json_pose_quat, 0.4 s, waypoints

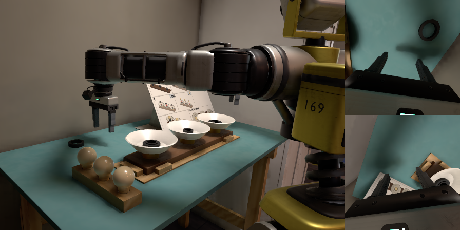R 598 -166 141, 0 0 -100, -97 25 0, 70. L 510 444 69, 0 0 -100, 82 57 -1, 76. Base. Camera -433 510 367, 91 -33 -25, -32 -94 6
{"right": {"position": [0.598, -0.166, 0.141], "rotation": [0.001, 0.614, -0.790, 0.000], "gripper": 0.070}, "left": {"position": [0.510, 0.444, 0.069], "rotation": [0.001, -0.464, -0.886, 0.002], "gripper": 0.076}, "base": [0.000, 0.000, 0.000]}

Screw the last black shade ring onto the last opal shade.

{"right": {"rotation": [0.001, 0.614, -0.789, 0.000]}, "left": {"position": [0.512, 0.525, 0.044], "rotation": [0.001, -0.119, -0.993, 0.000]}}
